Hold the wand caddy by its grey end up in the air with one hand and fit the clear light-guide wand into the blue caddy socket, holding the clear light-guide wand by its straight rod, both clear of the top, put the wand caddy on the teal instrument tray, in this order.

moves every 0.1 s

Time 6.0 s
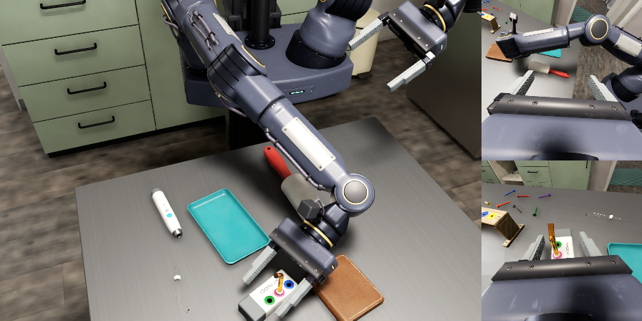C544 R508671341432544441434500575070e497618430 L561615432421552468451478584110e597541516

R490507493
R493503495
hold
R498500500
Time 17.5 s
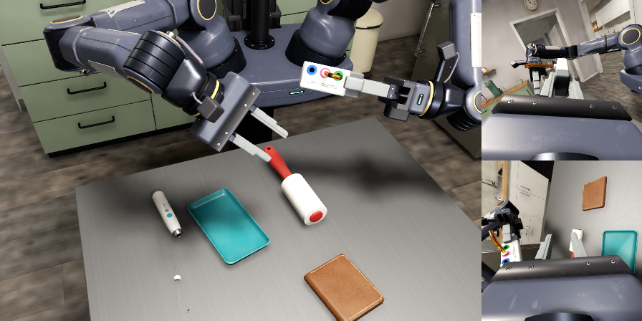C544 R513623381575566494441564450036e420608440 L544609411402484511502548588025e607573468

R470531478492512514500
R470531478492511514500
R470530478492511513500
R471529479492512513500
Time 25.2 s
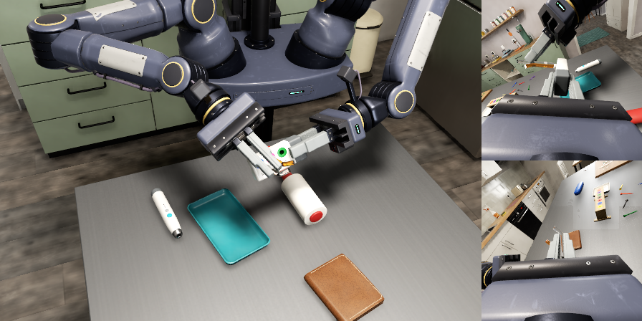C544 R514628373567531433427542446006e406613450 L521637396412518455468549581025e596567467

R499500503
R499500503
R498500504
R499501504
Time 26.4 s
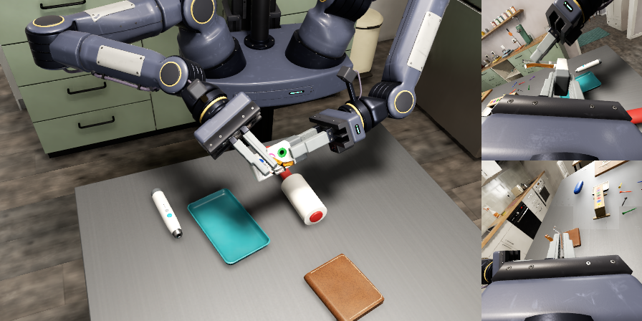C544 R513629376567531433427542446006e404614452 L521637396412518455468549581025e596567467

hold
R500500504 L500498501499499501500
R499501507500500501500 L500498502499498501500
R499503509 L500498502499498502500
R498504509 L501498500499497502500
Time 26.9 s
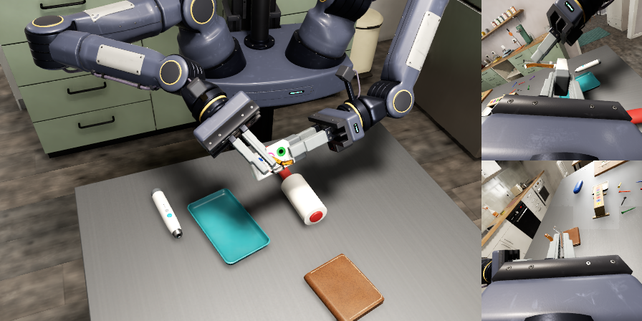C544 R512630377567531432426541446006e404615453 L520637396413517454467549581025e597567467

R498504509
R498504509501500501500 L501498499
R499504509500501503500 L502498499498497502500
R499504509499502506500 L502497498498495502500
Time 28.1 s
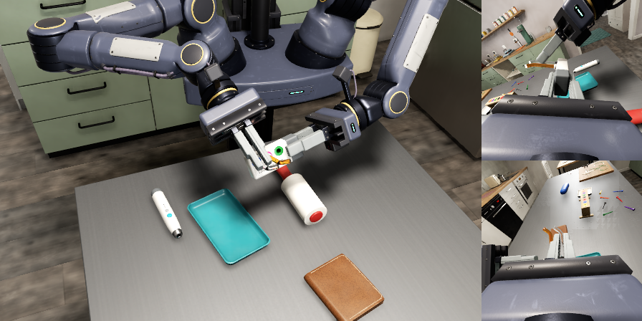C544 R510632381551537422414521454006e406614450 L519639398413517454467549581026e597568467

R501501503 L504494493498496502500
R503499500502499500500e501501498 L505494492499498501500
R503497498501499500500e503501497 L504494492499499500500
R503495497e503498497 L503495494499500500500
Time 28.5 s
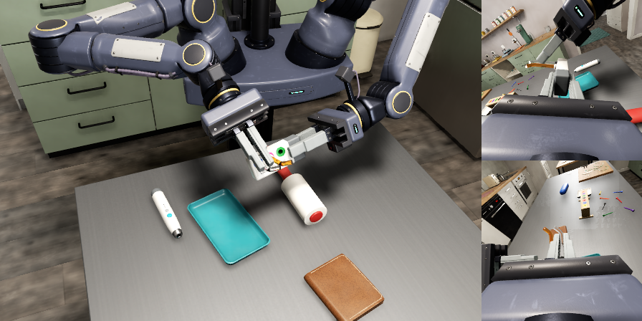C544 R511632380551537423414521454006e407615449 L520638397413517455468549581026e597568467

R503495497500500500500e503496497 L502496497500500500500
R503496498e504495497 L501497499500500500500
R502497499
hold
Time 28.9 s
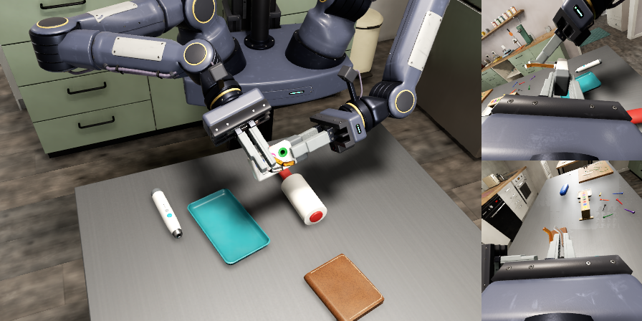C544 R512631378551538423414521454006e408613449 L521637395413517455468549581026e597567467

L499500501500501500500
hold
L500500502
R501499502
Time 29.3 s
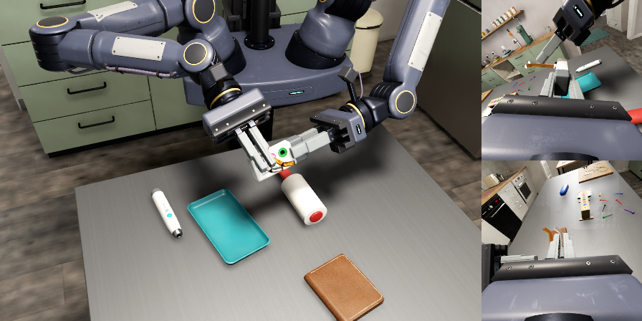C544 R512631378551538423414521454006e408613449 L521637395412517455468549581025e597568467

R500500504 L499500502500499500500
R499502506500500500500 L499500502499498501500
R499503507
L500499500
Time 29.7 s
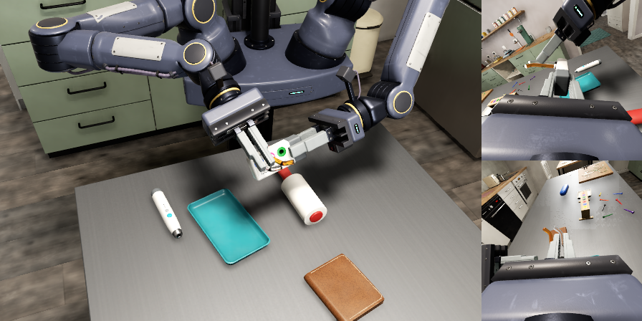C544 R511631379551537422414521453006e407614449 L520638396413517455467549581025e597568467

R500500502
R501499500501500500510 L501497498500499500500
R502498500501500500507
hold
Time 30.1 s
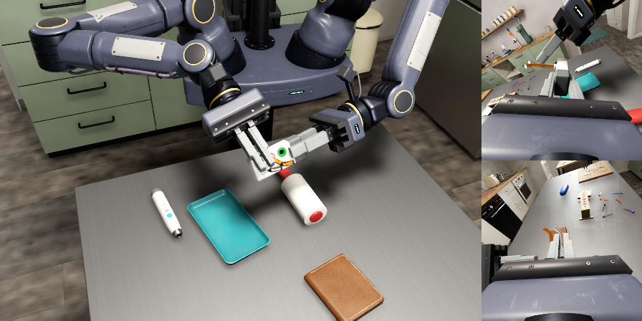C544 R511631379551537422414521454006e407614449 L521637396413517455468549581025e597567467

R501499502
hold
R498497502
R497494504
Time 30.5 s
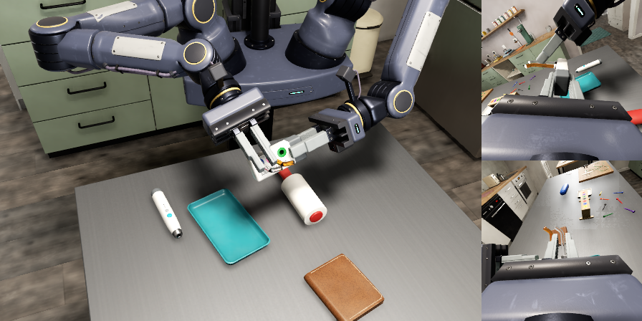C544 R511631379551538423414522454013e407613449 L521637396413517454467549581025e597567467

R496490505
R496487506502501500540
R498485506505503499540 L501498500498500499500
R501486505508506499540 L501498499497500497500
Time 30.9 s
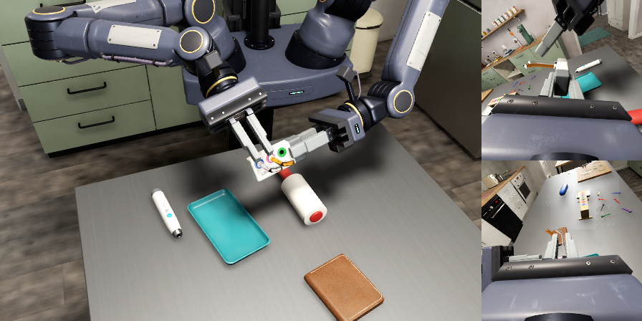C544 R510626381550540423413524456013e406607451 L521637396413517454467550580025e597567467

R505490503511508499540 L500497497494499494500
R508492502513509498540e519482487 L500497496491499492500
R509494501514510498531e521486485 L500496495489499490500
R510495501514510498500 L500497494488498488500
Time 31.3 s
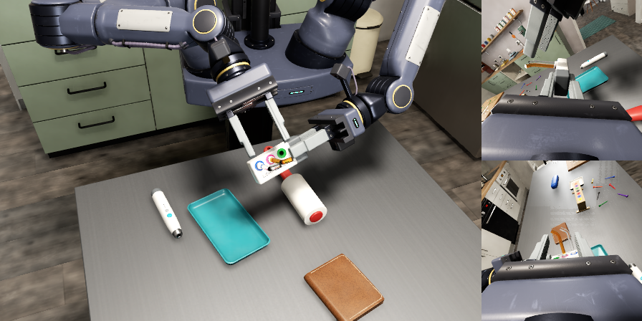C544 R512623381542552425410532472058e413600447 L521636393416521451473562574025e595565468

R511494501515510498500 L499496494487498486500
R510494502515510498500 L500495494487498486500
R510494502515511498500 L500495493487498486500
R509495502515511498500 L500495493487498487500
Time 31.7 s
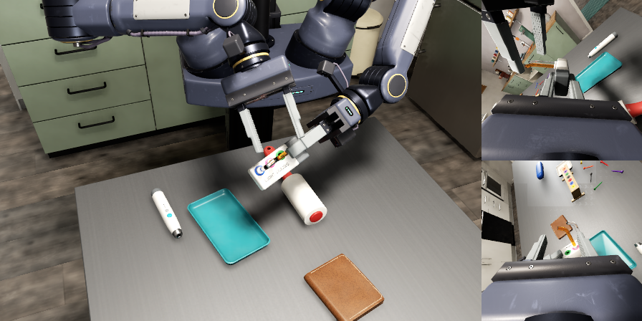C544 R517621382533566433408539494060e423593441 L520635390422528444485579560025e592561471

R507495502514510498500 L500495493487498487500
R506496502514510498500 L499495493487498487500
R504497501515510498500 L499495493487498487500
R501497501515510498500 L500495493487498486500
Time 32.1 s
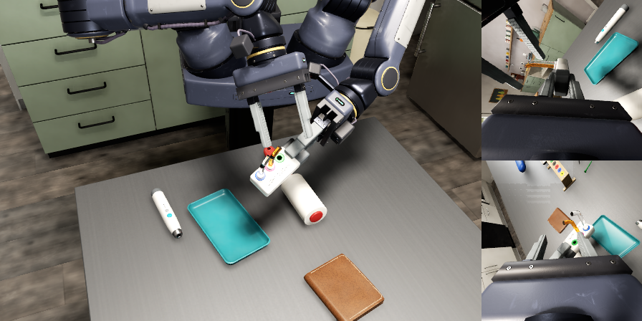C544 R519619382526579444410541516060e431590438 L520633387429531436500590544025e588559472

R500497502515510498500e517500492 L500494493487498486500
R500497502514510499500 L499493493487498486500
R500498501515510498500 L500494493486498487500
R499498501514510498500 L500494494487499487500
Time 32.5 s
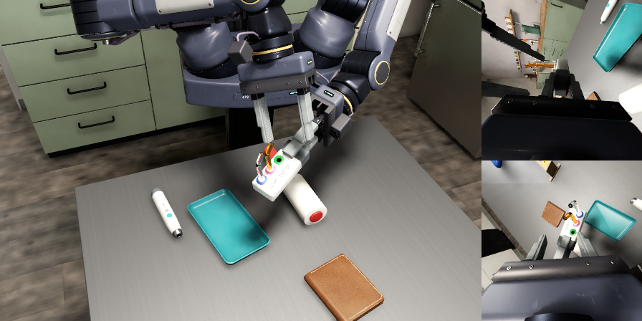C544 R519618382521589459415537537060e438589435 L520631383438531429517595527025e581555473

R500498501514510498500 L500494494487498487500
R501499502514510499500 L500493493487498487500
R503503502512508499500 L500495495489498489500
R504508502509506499500 L500496496491499491500
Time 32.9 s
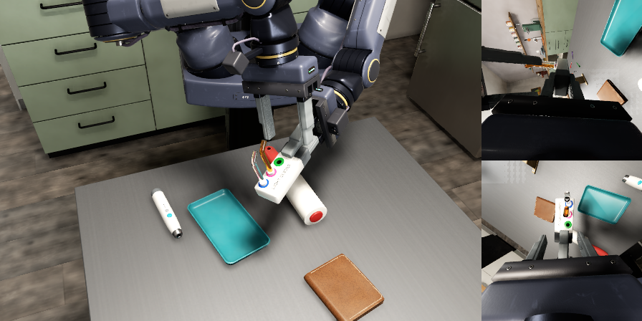C544 R519619382519595474422530555060e444589433 L520629380445529422534593511025e572553474

R506513502505504499500 L500497498495499494500
R507515503502502499500 L500498499497500497500
R507514503501501500500 L500498500
R505511502 L500499501499500500500
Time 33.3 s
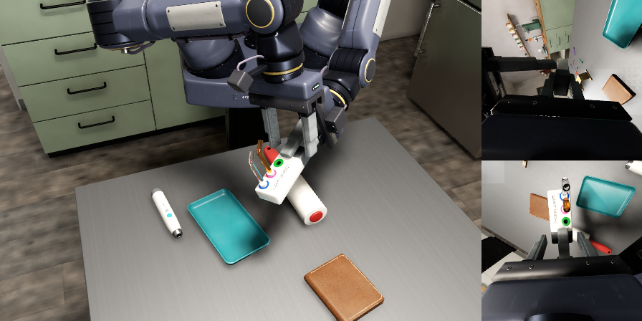C544 R522625383518596479424528559060e446592432 L520629379447528420539592506025e570553475

R505507502
R502504501
R501502501
hold
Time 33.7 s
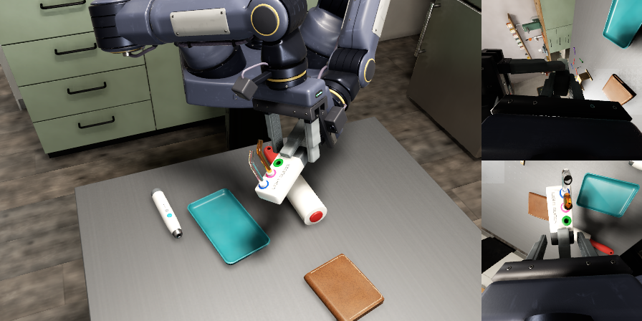C544 R523627383518596479424528559060e446593431 L519628379447528420539592506025e569553475

hold
R500499501499500500460
R500499501499500500460
R500499501500500500460
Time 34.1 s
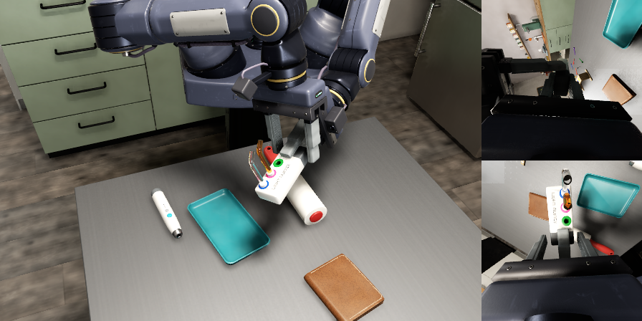C544 R523627383518596478424528559056e446593431 L519629379447528420539592506025e569553475

hold
R500499502500500500460
R501498502500500500490
R501498501500500500490
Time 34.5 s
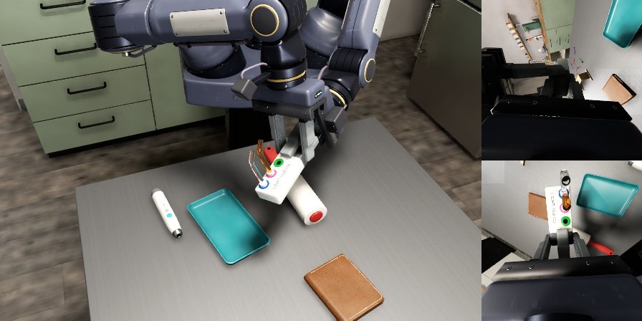C544 R523627383518596478424528559043e446593431 L520628379447528420539592506025e569553475

R501499501500500500490
hold
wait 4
L500499501500500500512
hold
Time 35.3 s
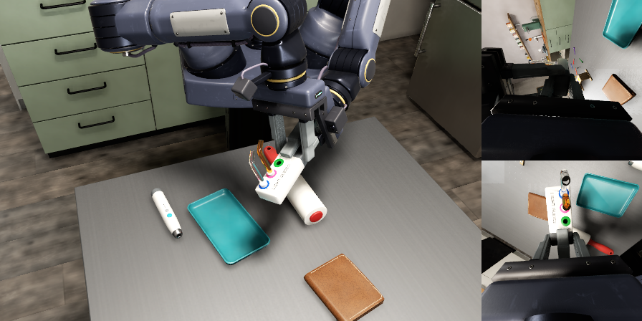C544 R523627383518596479424527559043e446593431 L520628379447528420539592506027e569553475

hold
hold
R499499500 L502499503
R498500498 L505498507
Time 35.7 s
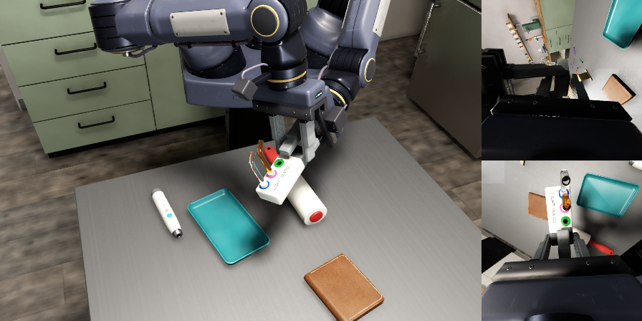C544 R523627382518596479424528559043e446593431 L520628380447528420539592506037e569553475

R496501496499499500500e499506498 L509495514
R494503495499498500500 L514492521
R490506496499496501500 L518489528
R487510497498493503500 L522487534
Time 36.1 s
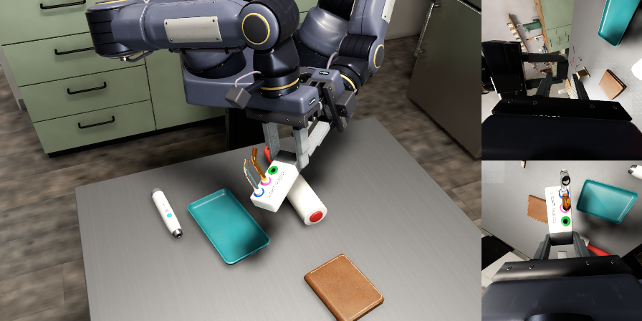C544 R520630380518596478422528556043e444595431 L526625389447528420539592506037e573548481

R485514501497489504500 L522487535
R484516506496485505500 L520489531
R482518509495483505500 L515492524
R482519509495482505500 L509494515
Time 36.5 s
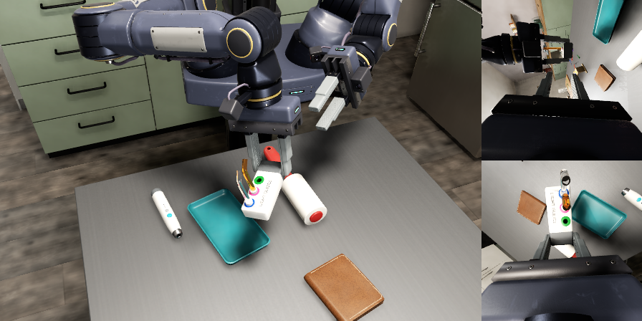C544 R513637382517596476410525536043e437598432 L533621400447528420539592506037e580543492

R482519509495482505500 L505497508
R482519510496482506500e481511506
R482518510495482506500e482512506
R483518510495482506500
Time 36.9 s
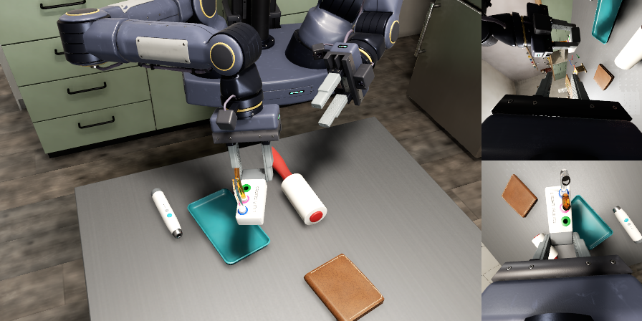C544 R505645386515595474402518510043e429602435 L534621401447528420539592506037e582543494

R482519510495482506500
R482519510496482505500
R482519510496482505500
R483518510495482506500
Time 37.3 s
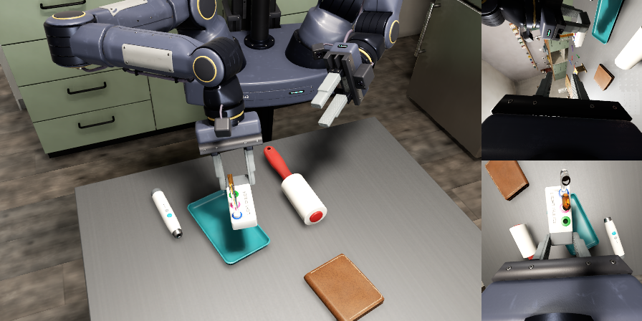C544 R498653389515595472402511483043e420605440 L534621401447528420539592506037e582543494

R483518510495483506500
R483518510495483505500e482511512
R485518509496485504500e484512511
R487519507497487504500e487512509
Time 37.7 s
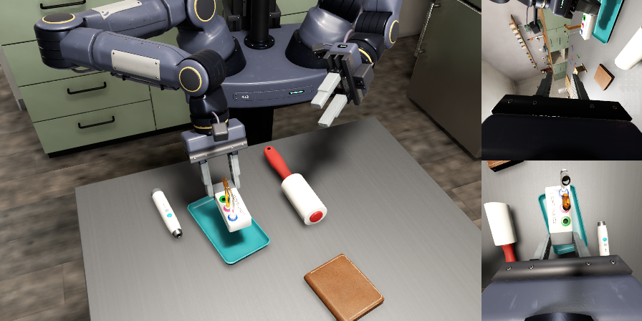C544 R491662393515594470408502461043e413609445 L534621401447528420539592506037e582543494

R492518505498491503500
R495517504498494502500
R498512502
R499508502
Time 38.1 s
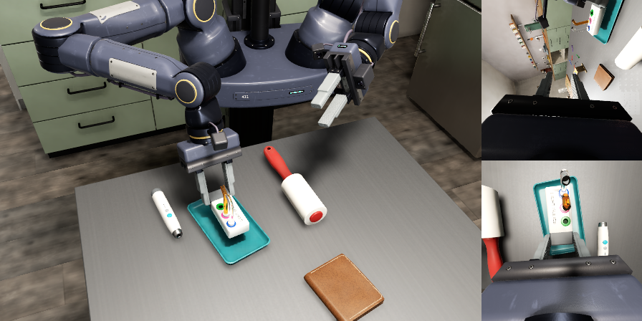C544 R489668394515594469411499454043e410613447 L534621401447528420539592506037e582543494

R500504501
hold
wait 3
R501500501
R501502501
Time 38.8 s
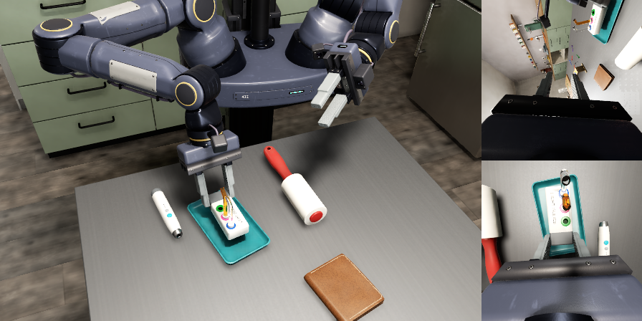C544 R489669394515594469411499454043e410613447 L534621401447528420539592506037e582543494

R500505501
R500507501
R500508501
R500507501
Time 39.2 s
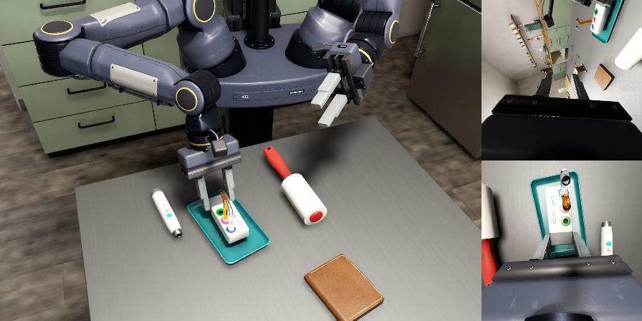C544 R489672394515594469411499454043e410615446 L534621401447528420539592506037e582543494

R500506501
R501504502
R501502501
hold
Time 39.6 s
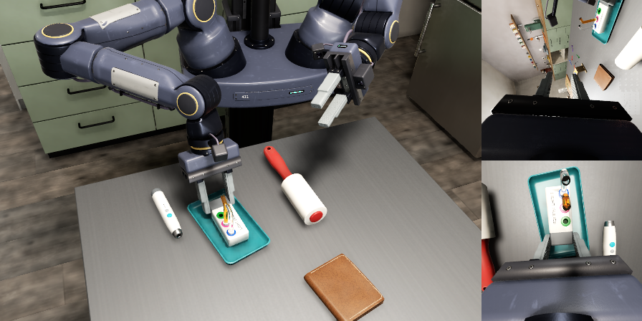C544 R489674394515594469411499454043e410616446 L534621401447528420539592506037e582543494

hold
hold
R500499501500500500513
Re500504500
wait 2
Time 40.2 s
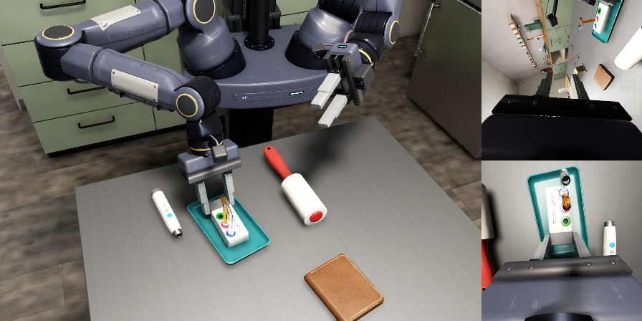C544 R489675394515594469411499454048e410617446 L534621401447528420539592506037e582543495

hold
hold
R501498502
R500495503
R499490504
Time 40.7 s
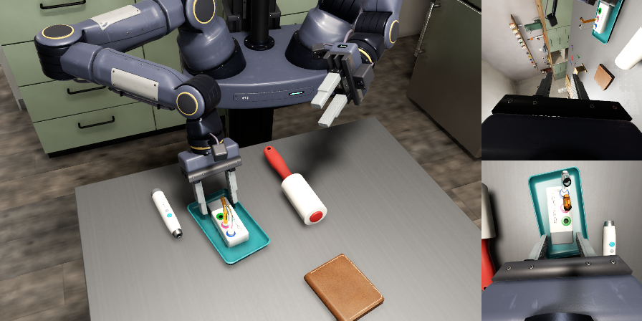C544 R489674394515594469411499454056e410616447 L534621401447528420539592506037e582543495

R498484505
R497476507
R496468509e497484505
R496465509
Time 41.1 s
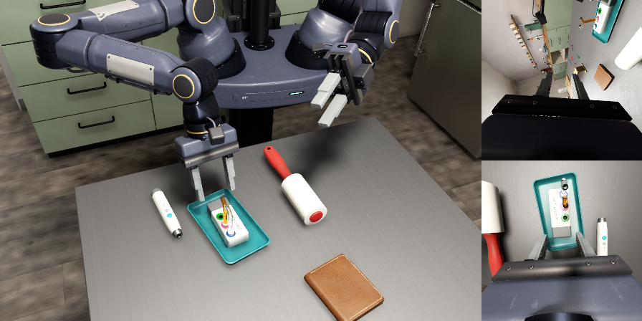C544 R488665396515594469411499454056e408611449 L534621401447528420539592506037e582543494

R496465508
R498472507
R499479505
R500488503
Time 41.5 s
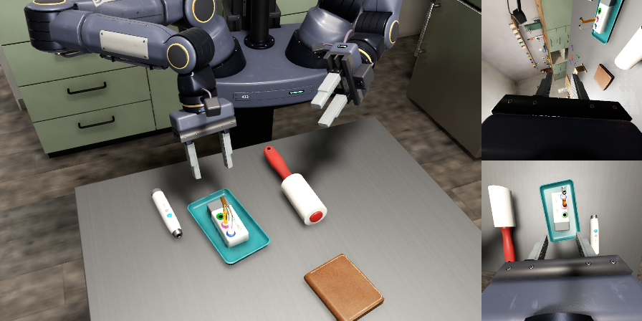C544 R487653399515594469411499454056e407604451 L534621401447528420539592506037e582543494

hold
hold
hold
hold
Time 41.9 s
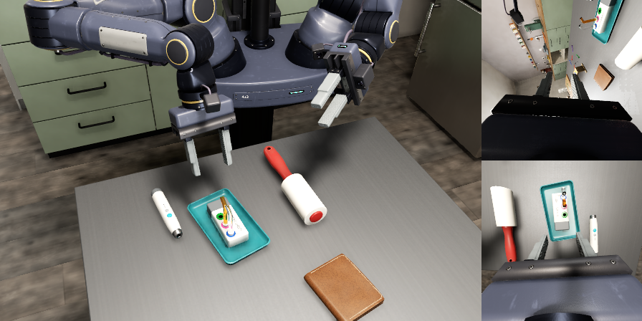C544 R486652399515594469411499454056e407603451 L534621401447528420539592506037e582543494

hold
hold
hold
hold
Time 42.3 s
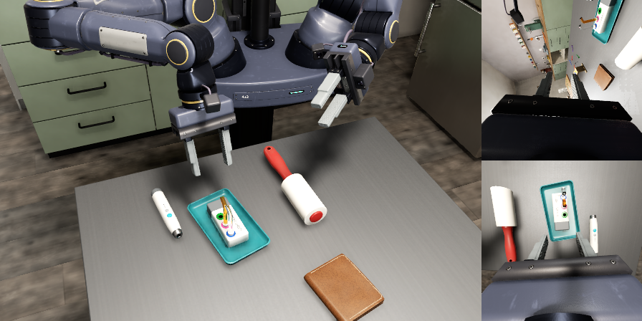C544 R486652399515594469411499454056e407603451 L534621401447528420539592506037e582543494

hold
hold
hold
hold
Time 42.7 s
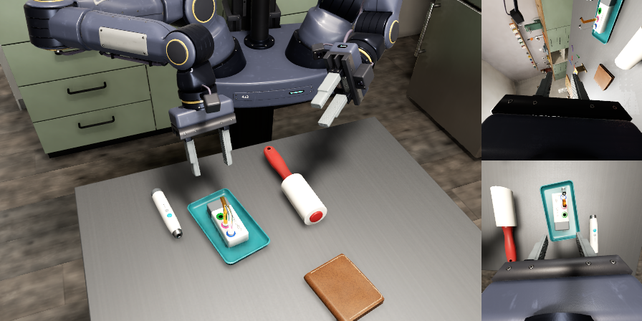C544 R486652399515594469411499454056e407603451 L534621401447528420539592506037e582543494

done
